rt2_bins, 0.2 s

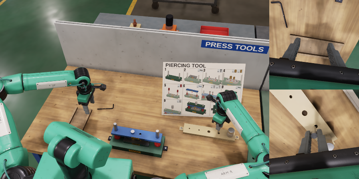R 545 -529 74, 0 0 -100, 82 -57 0, 15. L 552 128 160, 0 0 -100, -99 11 0, 64. Base. Camera -319 -281 1231, 68 13 -72, 13 -99 -6

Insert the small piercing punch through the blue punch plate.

0 123 152 144 128 128 120 255 128 128 128 128 128 128 107 128 128 128
